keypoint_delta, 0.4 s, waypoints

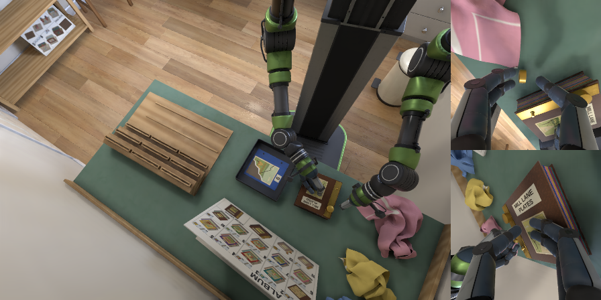R 227 952 185, 39 71 -58, -40 70 59, 13, tips 0 -16 146, 12 14 147, -12 14 147. L 353 980 148, 0 100 0, -88 0 -48, 32, tips 0 25 145, 12 -24 146, -12 -25 147. Base. Camera 1011, -11 93 35, 99 12 0

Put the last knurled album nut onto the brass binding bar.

R499515503509485490495511511t500500500i500517503m500519503 L492502495497501499505501503t500500500i500500500m500500500 B500500500
